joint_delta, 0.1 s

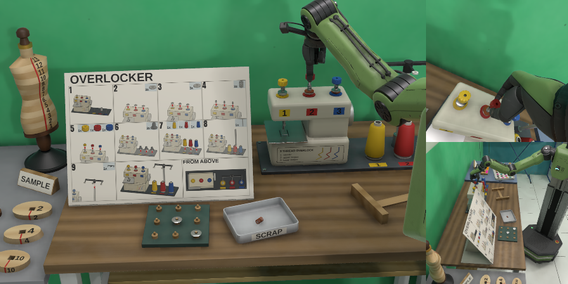R joints 50 37 69 -95 40, 600 -538 257, 0 0 -100, 45 -89 0, 9, tips 15 30 124, 15 65 125, 7 44 64, -10 42 57. Torso joints 770. Base. Camera -72 757 856, 54 -69 -48, -80 -60 -3

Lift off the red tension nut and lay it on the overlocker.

R510506494497494491t501511497i501490497m500500499r500500499
